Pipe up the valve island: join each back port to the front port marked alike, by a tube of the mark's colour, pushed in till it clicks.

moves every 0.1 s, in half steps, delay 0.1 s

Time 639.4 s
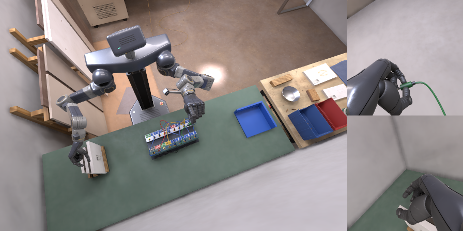C570 R374743266546565439421499439015t515526625i516568625m506543574r490540566l479539560e318749366 L521661299514529405490596528001t518466607i519444608m507455563r490457556l478458550e549725397

hold
hold
hold
hold
hold
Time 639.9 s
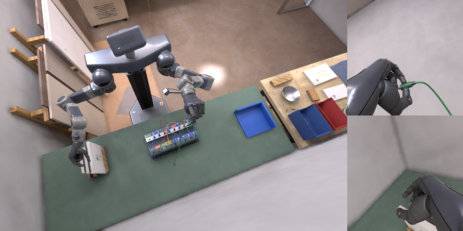C570 R374743266546565439421499439015t515526625i516568625m506543574r490540566l479539560e318749366 L521661299514529405490596528001t518466607i519444608m507455563r490457556l478458550e549725397

hold
hold
hold
hold
hold
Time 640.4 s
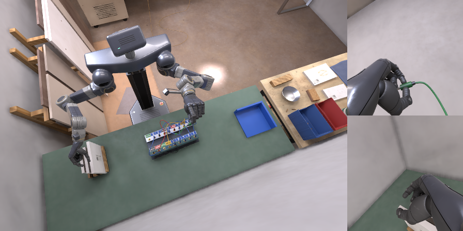C570 R374743266546565439421499439015t515526625i516568625m506543574r490540566l479539560e318749366 L521661299514529405490596528001t518466607i519444608m507455563r490457556l478458550e549725397

hold
hold
hold
hold
hold
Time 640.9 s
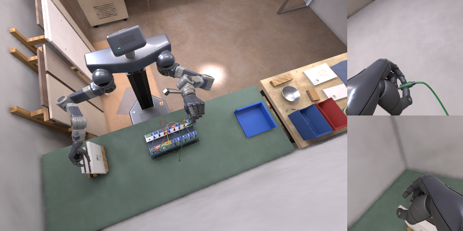C570 R374743266546565439421499439015t515526625i516568625m506543574r490540566l479539560e318749366 L521661299514529405490596528001t518466607i519444608m507455563r490457556l478458550e549725397

hold
hold
hold
hold
hold
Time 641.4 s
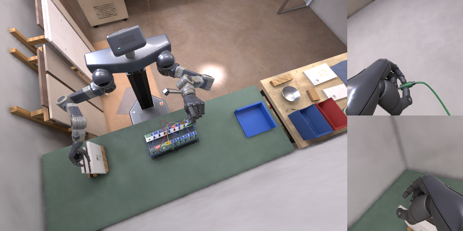C570 R374743266546565439421499439015t515526625i516568625m506543574r490540566l479539560e318749366 L521661299514529405490596528001t518466607i519444608m507455563r490457556l478458550e549725397

hold
hold
hold
hold
hold
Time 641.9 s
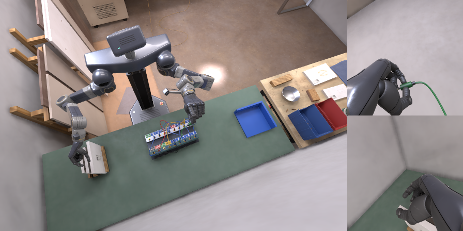C570 R374743266546565439421499439015t515526625i516568625m506543574r490540566l479539560e318749366 L521661299514529405490596528001t518466607i519444608m507455563r490457556l478458550e549725397

hold
hold
hold
hold
hold
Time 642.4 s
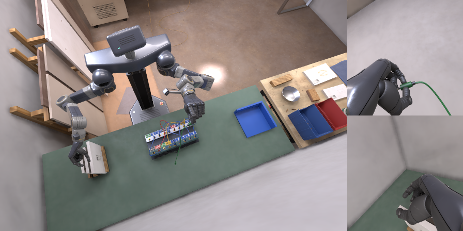C570 R374743266546565439421499439015t515526625i516568625m506543574r490540566l479539560e318749366 L521661299514529405490596528001t518466607i519444608m507455563r490457556l478458550e549725397

hold
hold
hold
hold
hold
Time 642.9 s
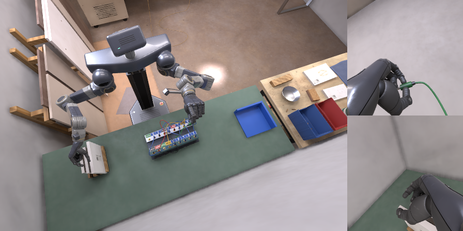C570 R374743266546565439421499439015t515526625i516568625m506543574r490540566l479539560e318749366 L521661299514529405490596528001t518466607i519444608m507455563r490457556l478458550e549725397

hold
hold
hold
hold
hold
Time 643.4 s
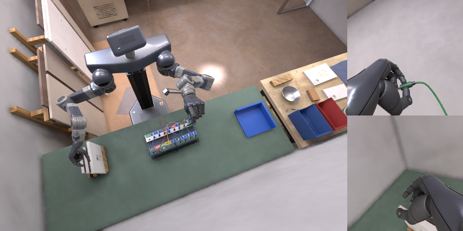C570 R374743266546565439421499439015t515526625i516568625m506543574r490540566l479539560e318749366 L521661299514529405490596528001t518466607i519444608m507455563r490457556l478458550e549725397

hold
hold
hold
hold
hold
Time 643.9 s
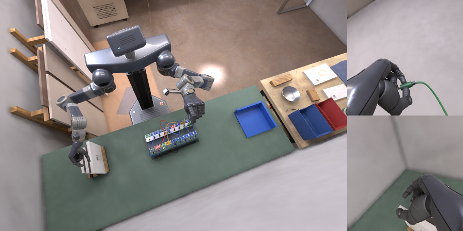C570 R374743266546565439421499439015t515526625i516568625m506543574r490540566l479539560e318749366 L521661299514529405490596528001t518466607i519444608m507455563r490457556l478458550e549725397

hold
hold
hold
hold
hold
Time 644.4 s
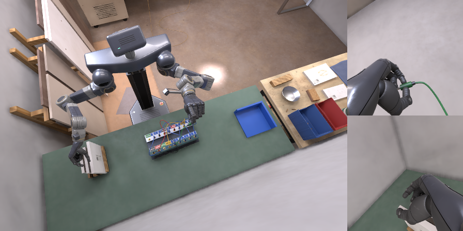C570 R374743266546565439421499439015t515526625i516568625m506543574r490540566l479539560e318749366 L521661299514529405490596528001t518466607i519444608m507455563r490457556l478458550e549725397

hold
R507502504
R523502508500498500500
R549500515503494504500e534470428
R573500521505490507500e541458415
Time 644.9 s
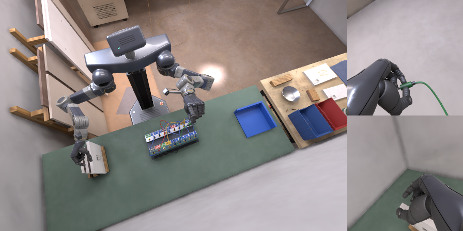C570 R378743267546565440421499438015t515526625i516568625m506543574r490540566l479539560e318749365 L521661299514529405490596528001t518466607i519444608m507455563r490457556l478458550e549725397

R593498525506484510500e554454404
R606500527510480512500e566446397
R610500527510478515500e576446396
R610502527509478516500e590448396
R610502527510478515500e600456402
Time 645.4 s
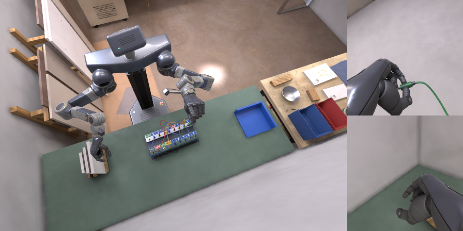C570 R407743274547575453433495426015t515526625i516568625m506543574r490540566l479539560e327738349 L521662299514529405490596528001t518466607i519444608m507455563r490457556l478458550e549725397

R610502527510478515500e610458409
R610506527510478515500e613458420
R610506527509476514500e624462430 Lt502492496
R611508530509476514500e628470439
R611512530510478515500e635478447
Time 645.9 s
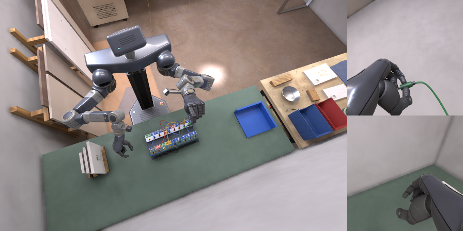C570 R442745283542586471453493412015t515526625i516568625m506543574r490540566l479539560e354725329 L521661299514529405490596528001t518466606i519444608m507455563r490457556l478458550e549725397

R610514527510478515500e638482458
R610518527510476515500e639488470
R609524529509476514500e636498480
R607530530509478514500e635508489
R603538528509478514500e637510499
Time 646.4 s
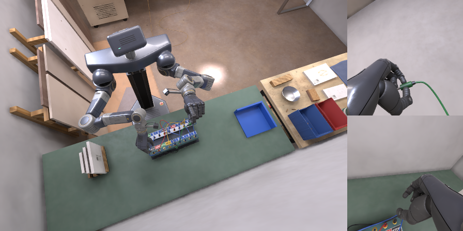C570 R474751290533594487474496404015t515526625i516568625m506543574r490540566l479539560e383722323 L521661299514529405490596528001t518466606i519444608m507455563r490457556l478458550e549725397

R595548526509480514500
R576556523508484511500
R557558517505488507500
R532546513503492504500
R514530508
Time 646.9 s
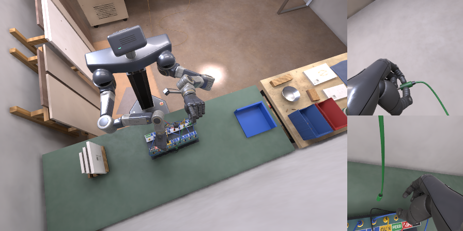C570 R493765295524597497488500401015t515526625i516568625m506543574r490540566l479539560e402727324 L521662299514529405490596528001t518466606i519444608m507455563r490457556l478458550e549725397

R502516505
hold
hold
hold
hold
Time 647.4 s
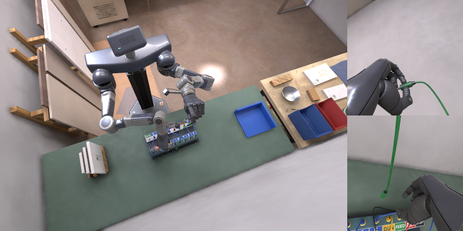C570 R494767295524597497488500401015t515526625i516568625m506543574r490540566l479539560e402728324 L521661299514529405490596528001t518466606i519444608m507455563r490457556l478458550e549725397

hold
R503502499502500496500
R512506495506500494500
R521510491509500491500e550510513
R526510489509500491500 L495500502
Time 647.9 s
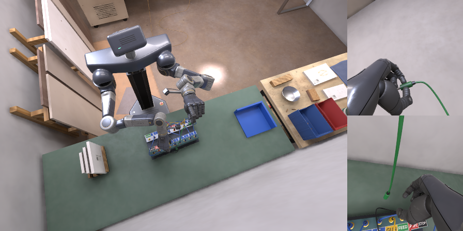C570 R497768294528596501488504401015t515526625i516568625m506543574r490540566l479539560e404729324 L521662299514529405490596528001t518466606i519444608m507455563r490457556l478458550e549725397

R525506491506500492500
R521504495504500493500
R518502501502498496500
R516498504
R514498508
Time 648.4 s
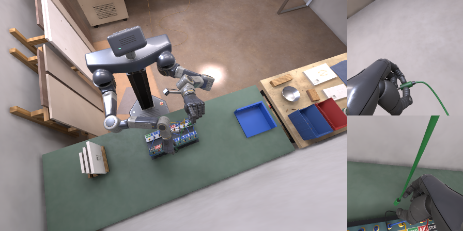C570 R504769291531595504488508401015t515526625i516568625m506543574r490540566l479539560e408730325 L521662299514529405490596528001t518466606i519444608m507455563r490457556l478458550e549725397

R510498510
hold
hold
hold
hold
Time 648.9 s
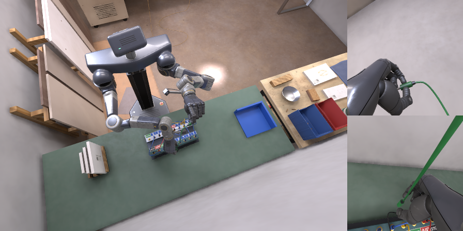C570 R506768291531595504488508401015t515526625i516568625m506543574r490540566l479539560e410730326 L521662299514529405490596528001t518466606i519444608m507455563r490457556l478458550e549725397

R501498512t500506499i500497500
R502498510i500496500
Rt500506500
Ri500496500
Rt500503500i500496500
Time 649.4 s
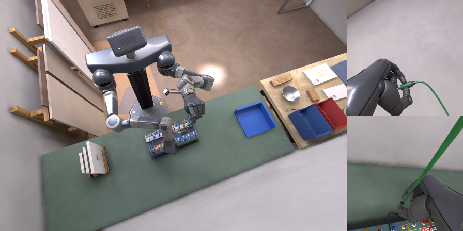C570 R506768290531595504488508401007t515531624i516564625m506543574r490540566l479539560e411730326 L521662299514529405490596528001t518466606i519444608m507455563r490457556l478458550e549725397

Rt500504500i500496500
Rt500505500i500496500
Ri500496500
Rt499503500i500496500
Rt500504499i501496499m500500499l500500499
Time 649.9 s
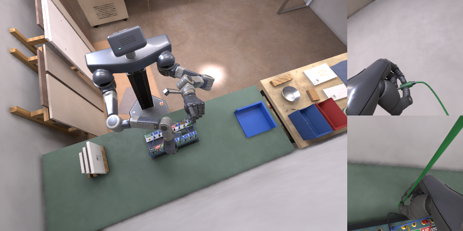C570 R506768290531595504487508401000t515537625i516559626m506543574r490540566l479539560e411730326 L521662299514529405490596528001t518466606i519444608m507455563r490457556l478458550e549725397

Rt500509497i501492497m500500497r500500498l500500497
Rt502513495i502488495r500500497l501500497
Rm500500497
Rt501512496m500500497r500500497l501501497
Rm500500497r500500497
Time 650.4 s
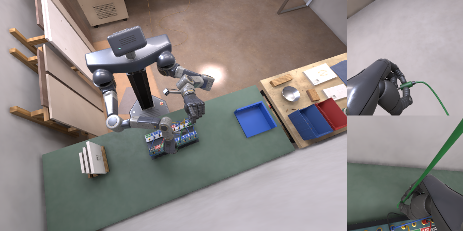C570 R506768290531595504487508401000t515538624i516556625m506544571r490540563l479539557e411730326 L521662299514529405490596528001t518466606i519444608m507455563r490457556l478458550e549725397

Rm500500497
R499498515m500500497r500500497l500500498
R499498518
Rm500500497r500501497l500500498
hold
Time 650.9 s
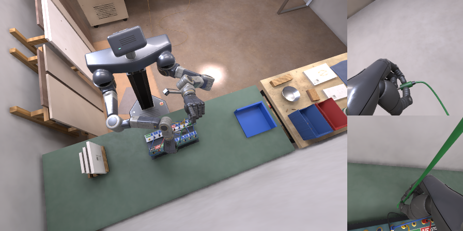C570 R506768291531595504487508401000t515539624i516556625m506544567r490540559l479540554e411730326 L521662299514529405490596528001t518466606i519444608m507455563r490457556l478458550e549725397

Rm500500497r500501498l500501498
hold
R495498513498494499500 L488498501
R491492513498490499500m500501498r499501499l500501499 L478496499
R481486510498484499500 L459502496
R465482506497474501500 L437514491e485518469
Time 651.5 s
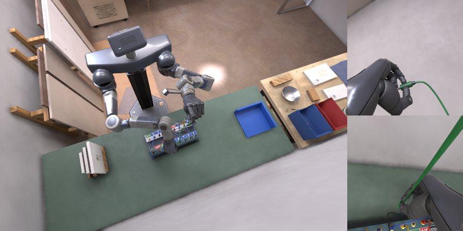C570 R506767291531595504490507401000t515539624i516556625m506544564r490541557l478541551e409729326 L520661299514529405490596528001t518466606i519444608m507455563r490457556l478458550e549725396

R452488506497464501500 L420536484e477530458
R443498506495456502500 L409562483501500498500e474552455
R439510504495450502500 L414586483e476570460
R442522503495450502500 L430600487
R450534505495452502500 L449606493e489594492
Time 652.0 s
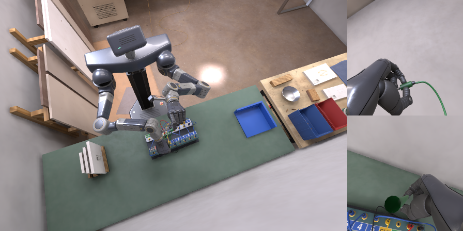C570 R493766291527596510525503403000t515539624i516556625m506545562r490542556l478542551e390732322 L500674294514529405490596528001t518466606i519444608m507455563r490457556l478458550e542731385

R460546506494452503500 L465600497e494590506
R469556506495456502500 L477580501e496580512
R477560506496466503500 L486554501e498558512
R485558503497478501500 L490530502e505538516
R492552502498490499500
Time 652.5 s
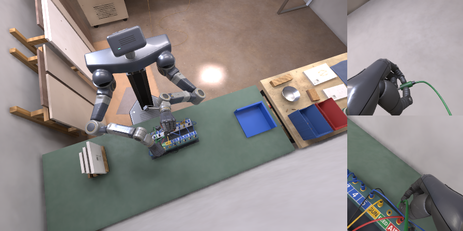C570 R483779292519597515562500422000t515539624i516556625m506545562r490542556l478542551e375744323 L492698293514529405490596528001t518466606i519444608m507455563r490457556l478458550e538750383

R494540503
R494526503 L495500502
R496514503500500500500
hold
hold
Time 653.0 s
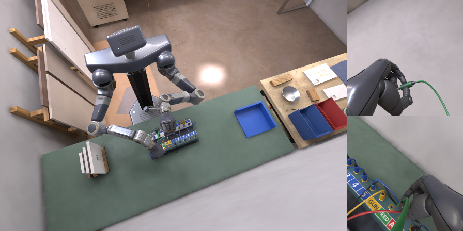C570 R483788292519597516566499425000t515539624i516556625m506545562r490542556l478542551e374750324 L492700293514529405490595528001t518466606i519444608m507455563r490457556l478458550e538751383

hold
hold
hold
R495500502 L492500502
R493500501 L489500503
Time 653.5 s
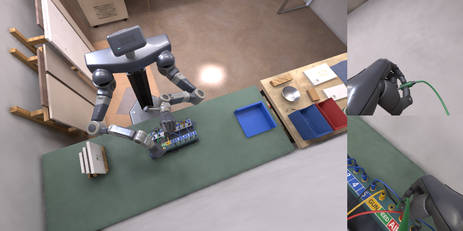C570 R483788292519597516566499425000t515539624i516556625m506545562r490542556l478542551e374750324 L492700293514529405490595528001t518466606i519444608m507455563r490457556l478458550e538751383

Re538490493
hold
R496500503
hold
hold
R500502509
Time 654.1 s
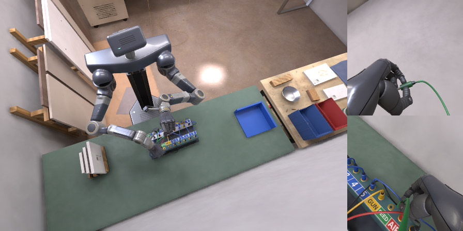C570 R482788291519597516566499425000t515539624i516556625m506545562r490542556l478542551e374748324 L492700293514529405490595528001t518466606i519444608m507455563r490457556l478458550e538751383

R504504514
R506508519
R507508520
R505508516
R501506512 Lt500492496
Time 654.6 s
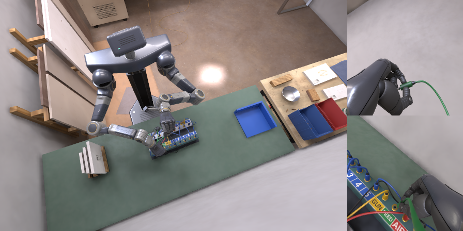C570 R485790294519597516566499425000t515539624i516556625m506545562r490542556l478542551e375749324 L492700293514529405490595528001t518466606i519444608m507455563r490457556l478458550e538751383

R498504508
hold
hold
hold
hold
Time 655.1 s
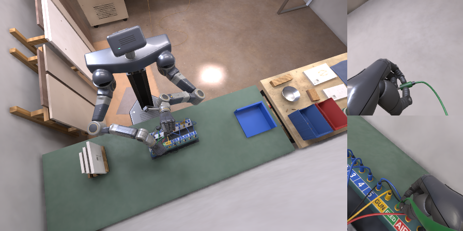C570 R485790295519597516566499425000t515539624i516556625m506545562r490542556l478542551e375749324 L492700293514529405490595528001t518466606i519444608m507455563r490457556l478458550e538751383

R495502504
R494506503
R495510502
R496510503499500502500
R497514505498500504500
R497518505500500504500
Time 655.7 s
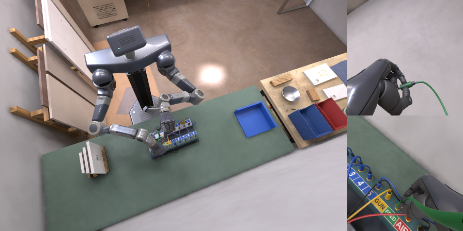C570 R485792295518597515566499425000t515539624i516556625m506545562r490542556l478542551e375750324 L492700293514529405490595528001t518466606i519444608m507455563r490457556l478458550e538751383

R496522503
R495526502
hold
R492522502501500503500t500506498i501495499m500500501r500501500l500500501
Rm500499503r500500502l501499502
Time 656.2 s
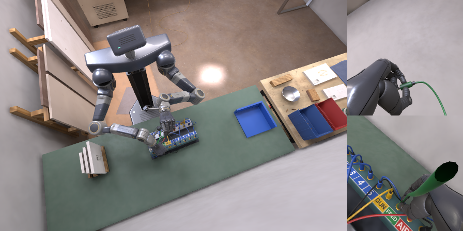C570 R485793295518597515566499425000t516539624i516556625m506545563r490542556l478542551e376751324 L492700293514529405490596528001t518466606i519444608m507455563r490457556l478458550e538751383

hold
R492522502
Rm500500502r500500502l500499502
hold
hold
R491524504
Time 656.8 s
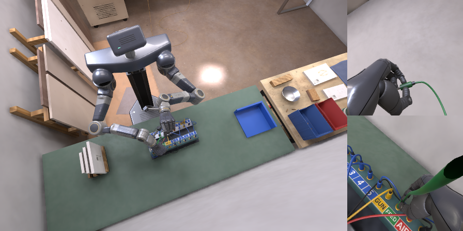C570 R485793295518597514566499425000t516539624i516557625m506544567r490542560l478540554e376751324 L492700293514529405490596528001t518466606i519444608m507455563r490457556l478458550e538751383

R488528505
R486534504
R486540504
R488542505
hold
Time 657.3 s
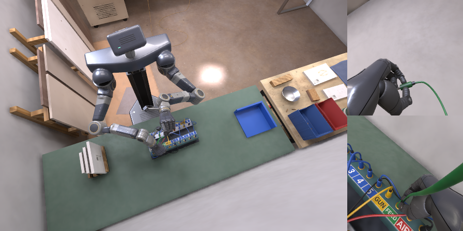C570 R485794295519597514566498425000t516539624i517557625m506544567r490542560l478540554e375752324 L492700293514529405490596528001t518466606i519444608m507455563r490457556l478458550e538751383

R493524505
R495512504
R497502505
R498494504
R497494505
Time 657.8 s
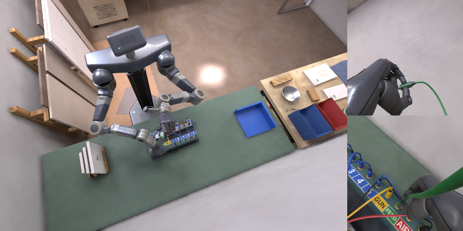C570 R485794295517597515566501425000t516538624i516557625m506544567r490542560l478540554e376751324 L492700292514529405490595528001t518466606i519444608m507455563r490457556l478458550e538751383

Rt500508498i501493498
R497496505t501509497i501491497r500500499l501501499
Rt501510497i501490497m500500499
Rt501511496i502488496m500500498r500501498l501501498
Rl500500499
Rt501506497i501494497m500500501r500500501l500500501
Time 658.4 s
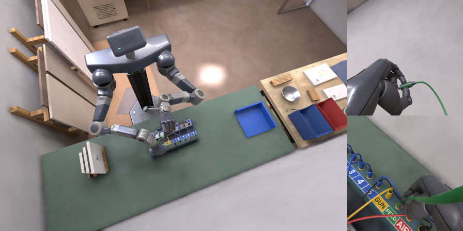C570 R485793295516597515566501425000t515539624i516556625m507544565r490543558l479541553e377751324 L492700293514529405490595528001t518466606i519444608m507455563r490457556l478458550e538751383

Rt500496499i499503499m500499505r500498503l501499504
Rt500489500i499510500m500500504r500497505l500499503
Rt500488501i499511501m500498505r500499506
Rt500490501i499509501m500499504l500500502
Rr500500502
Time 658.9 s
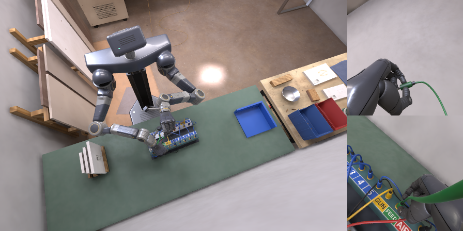C570 R485793295517597515566500425010t515529624i515566625m507543571r490540564l478540556e377751324 L492700293514529405490595528001t518466606i519444608m507455563r490457556l478458550e538751383

Rt500499500i500501500r500500501
Rm500501502r500500501l500500502
Rr500500501
hold
Rl501499501
R495500504
R491494500e534492496
R487486495e528484495 L494502503
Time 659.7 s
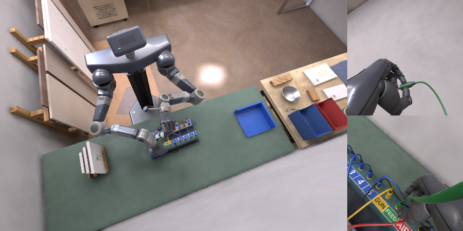C570 R485793295516597515566501425014t515527624i515568626m507543574r490540566l479539560e377751324 L492700293514529405490595528001t518466606i519444608m507455563r490457556l478458550e538751383

R475468487502502496500e521488495 L492510507496500503500
R467450478506502492500e513494498 L491522509492498507500
R460434474516504483500e505496498 L486544513486496513500
R456422472525508475500 L484566517481494524500
R457416475531512467500 L483582518474492531500t502491496i502508496e450620534
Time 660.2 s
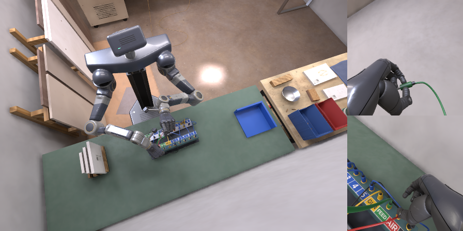C570 R479782290523595520564501424014t515527624i515568626m507543574r490540566l479539560e370748324 L492705294514524404484596522001t518466606i519444608m507455563r490457556l478458550e535760384

R463416480537512461500 L483592518468490535500t502490495i502510495e442614544
R472414492538512459500 L487598516465488536500t502488493i502511493e442596544
R483414502540514460500 L487600511467490537500t502486493i502513492e449570536
R492414511540514460500 L488590510470492531500t502485491i501514490e460544524
R500418521538512459500 L492578507475492525500t503483490i500515489e469524511
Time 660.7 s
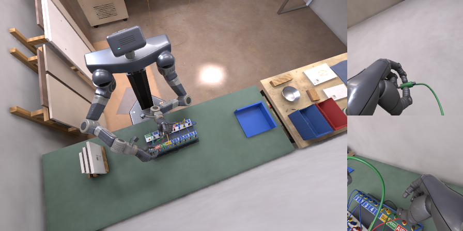C570 R472757287557569544556507417014t515527624i515568626m507543574r490540566l479539560e362752327 L489730298518501402452587493001t518466606i522445608m507455563r490457556l478458550e518789393

R505430528533512463500 L494556503483494518500
R509444530527510471500 L494534503490498510500t503485492i502513492
R509462525518506480500 L495516502t502490495i502509495m500499499
R507480520510502490500 L495506502t501493497i501507497
R502492513
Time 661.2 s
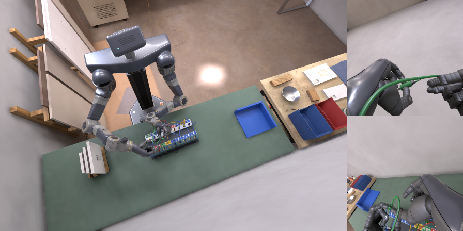C570 R476737293578534552551514415014t515527624i515568626m507543574r490540566l479539560e362758329 L489743299522490403440577478001t519466606i519444608m507455562r490457556l478458550e512794396

Rt501499501
hold
hold
R501500507496502503500e532478483
R508500511494502508500
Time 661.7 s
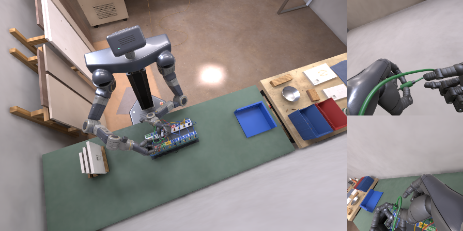C570 R477736294578534553551515415015t515526625i515568626m507543574r490540566l479539560e362758329 L489743299522490403440577479002t519466606i518444608m507454562r490457556l478458550e512794396

R514500517492500511500t500500499
R518500521490500510500t500501499
R516504520494500506500
R512508516499500502500
R508508511
